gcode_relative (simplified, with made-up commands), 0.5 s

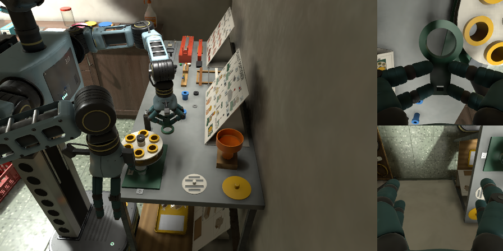R 404 -401 1147, 0 0 -100, 0 100 0, 112, tips 19 -66 131, 19 66 131, -19 66 131, -19 -66 131. L 462 -13 1022, 1 -1 -100, -98 -21 -1, 17, tips 19 17 107, 19 -16 107, -19 -16 107, -19 17 107. Base. Camera 588 -749 1631, -5 77 -64, 100 6 0

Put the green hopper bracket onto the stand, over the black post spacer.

T1 G91 G1 X-0.3 Y0.0 Z0.1
T2 G91 G1 X-62.2 Y2.6 Z29.0 A-0.2 B0.0 C-9.2 S1.8
